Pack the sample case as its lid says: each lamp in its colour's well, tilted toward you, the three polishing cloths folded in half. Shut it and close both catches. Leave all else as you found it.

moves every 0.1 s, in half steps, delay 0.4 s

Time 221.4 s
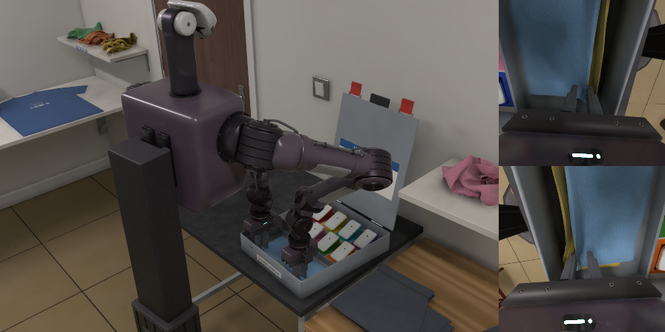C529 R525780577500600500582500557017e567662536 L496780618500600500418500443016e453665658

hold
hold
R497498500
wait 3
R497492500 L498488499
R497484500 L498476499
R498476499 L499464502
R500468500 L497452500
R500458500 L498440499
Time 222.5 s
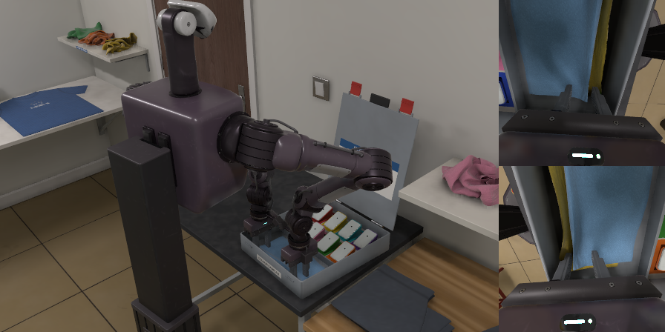C529 R525780577500600500582500557036e567662536 L496780618500600500418500443036e453665658

R498452499 L500432500e500460516
R498448499 L506428511498498496500
R498448499498500499497 L517430520494494492503
R501454490 L528440532486492488500
R506462478 L537446543483490486504
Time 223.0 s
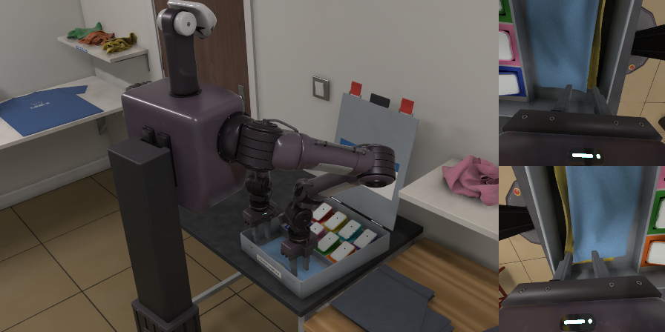C529 R525774577500600501582500557036e569659535 L497771618500600500418500443036e452659661

R512480465500500500493e510476464 L540450545483488483500
R518494455 L541450544483488483505
R521502449500500500493 L541448544483488483500
R519502448 L541448544485488481500
R518502449500498500495 L540448545483488483500e465484510
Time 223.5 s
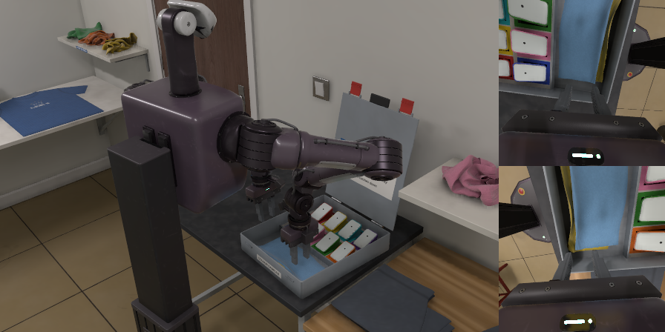C529 R526760575500600500582500557036e571652530 L503751625509599492422502438037e443649669

R518500452 L540448545483488483503e472484508
R519500450500500500494e488498429 L542448547483488483500e475490505
R519502450e483502425 L540448545483488483500e479496500
R518502452 L540448545483488483500e480496501
R515502458500500500496 L540448545483488483504e489500501
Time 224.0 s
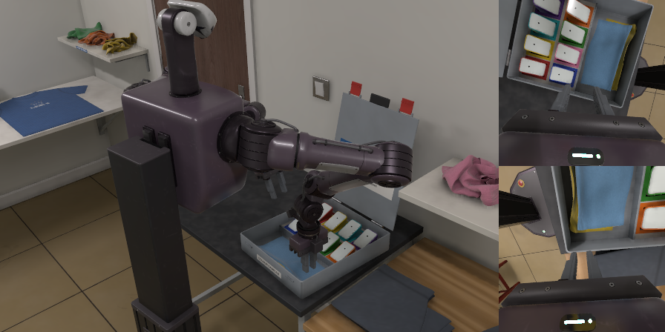C529 R531760561500600500582500557017e572648514 L515737638527594478430503429042e430644673

R512500465 L542446547485488481500e492500501
R511500469500500500497 L540448548485488481500e494500500
R508500475 L537448548483488483500e502502501
R507500480 L540444548483488483503
R504500483 L540446548483488483500
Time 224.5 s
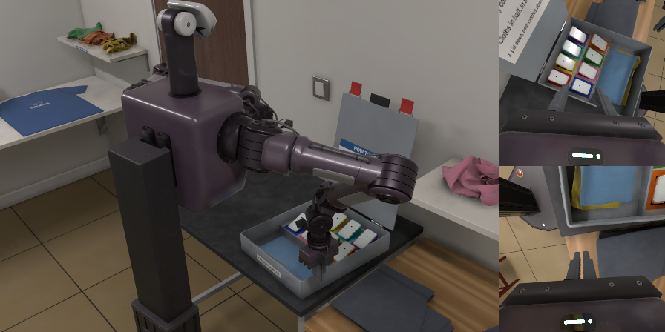C529 R537760548500600500582500557004e568646496 L527722651545583468439502421049e423642674

R503500487 L540446545483488483500
L540444545483488483500
L539446547483488483504
L537446548485488481500
L537446548485488481500
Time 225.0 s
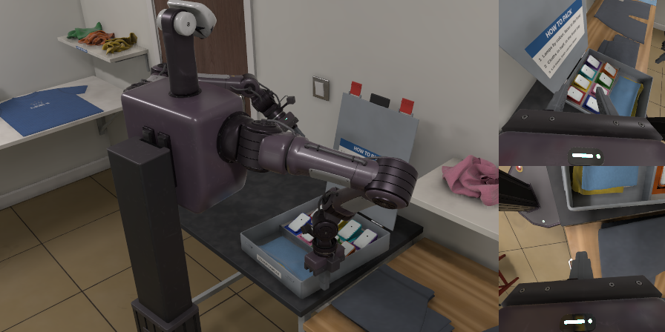C529 R539760542500600500582500557000e565644488 L538709663560570462448499415052e423642674

L539444550483488483500
L539444547483488483503
L533450542485488484500
L528458538488490487500
R497498497 L523462531489492488500
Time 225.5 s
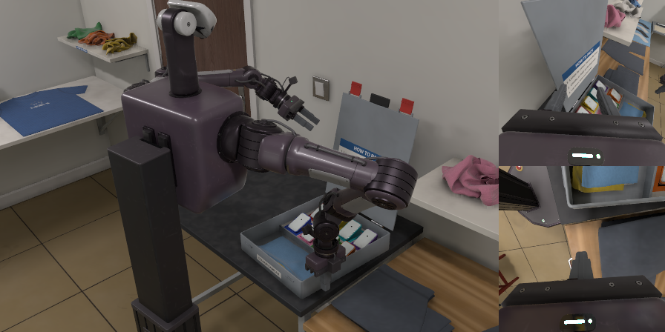C529 R540761541500600500582500557000e565644487 L550693678576551460458492410056e427645673

L519468524491494489500
L511478518494496492500
L508482512497496495500
L503490505
hold
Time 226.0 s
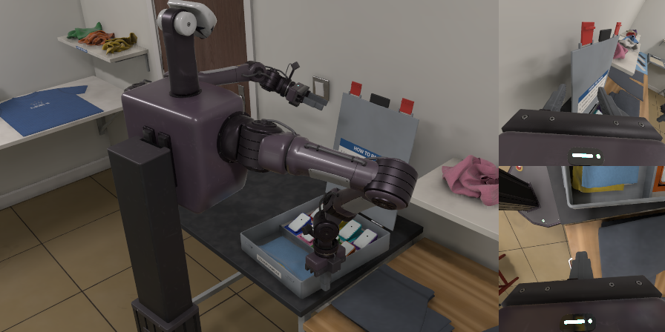C529 R540760541500600500582500557000e565644487 L560680690586534462465484408059e435646671

hold
hold
hold
hold
L494498498
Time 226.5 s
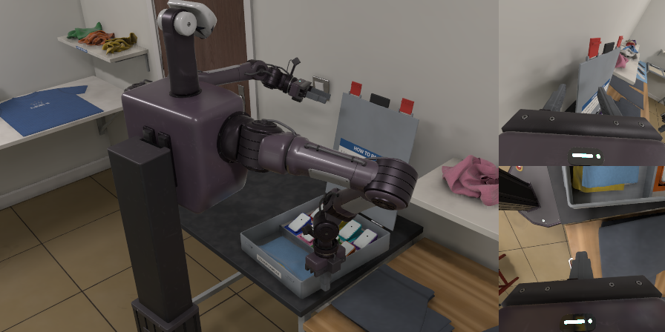C529 R540760541500600500582500557000e565644487 L563677693588529463467483407059e437646671

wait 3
L504500495500500500497
L514504491500500500493
L523506486
L530510484500500500493
L534510482
L537510482500500500493
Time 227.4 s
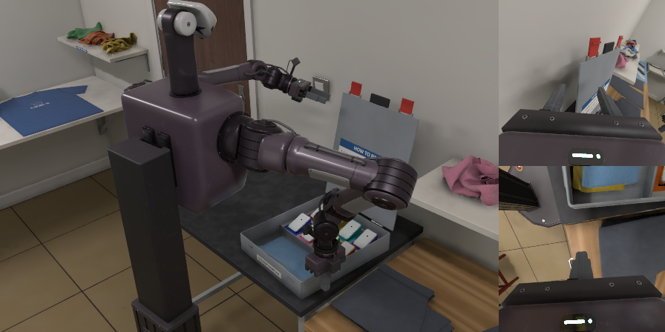C529 R540760541500600500582500557000e565644487 L563677693588529463467483407059e438646671

L533510484
L526508485500498500493
L518506489
L509502492
L502500494
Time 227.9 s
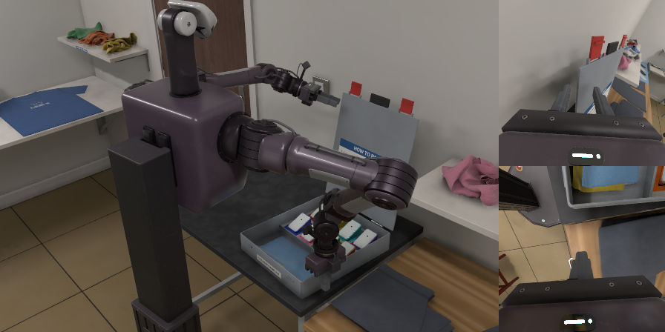C529 R540760541500600500582500557000e565644487 L571680690588529463467483407042e447647667

hold
hold
L494498498501500498493
hold
hold
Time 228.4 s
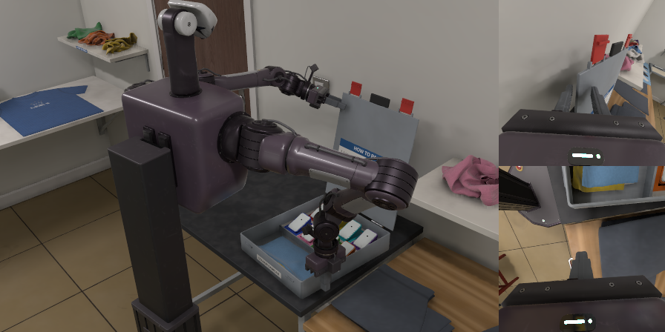C529 R540760541500600500582500557000e565644487 L578682687588530464468483407034e453647664

L496498499498500499494
hold
hold
hold
L488496492501502498500
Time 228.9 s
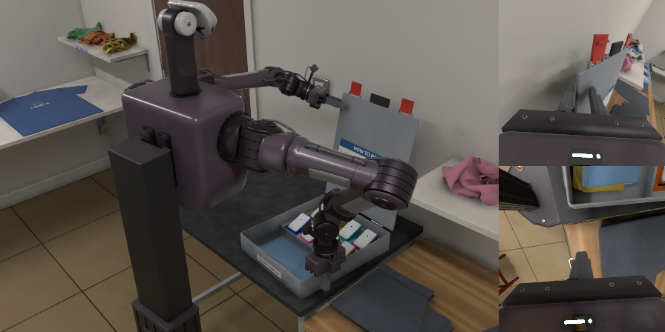C529 R540760541500600500582500557000e565644487 L578682687588529464467483407025e453648664

L481494489503504497500
L473492485504504493500
L466490478505506488500
L460492473506508487500e452512516
L455492469510508485500
L446492461512510484500
